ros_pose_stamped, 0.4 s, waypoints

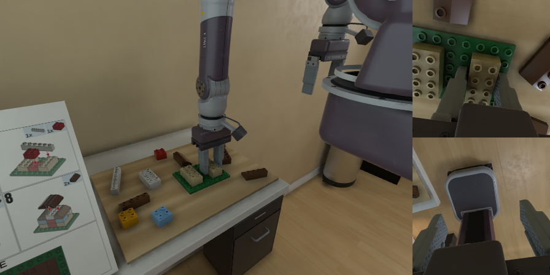R 330 -115 229, 0 0 -100, 0 -100 0, 94. L 396 198 31, 0 0 -100, 7 -100 0, 37. Base. Camera -39 471 379, 77 -45 -45, -51 -86 1
right_pose: {position: {x: 0.3303, y: -0.1151, z: 0.2286}, orientation: {x: 1.000, y: 0.000, z: -0.001, w: 0.000}}
right_gripper: {position: 0.0940}
left_pose: {position: {x: 0.3957, y: 0.1985, z: 0.0306}, orientation: {x: 0.999, y: 0.035, z: 0.000, w: 0.001}}
left_gripper: {position: 0.0366}
base: {forward: 0.0000, left: 0.0000, turn_left: 0.000}

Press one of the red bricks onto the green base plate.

right_pose: {position: {x: 0.3298, y: -0.1154, z: 0.2286}, orientation: {x: 1.000, y: 0.000, z: 0.000, w: 0.000}}
left_pose: {position: {x: 0.4012, y: 0.1935, z: 0.0603}, orientation: {x: 0.999, y: 0.032, z: -0.002, w: 0.002}}
base: {forward: -0.0001, left: 0.0000, turn_left: 0.000}
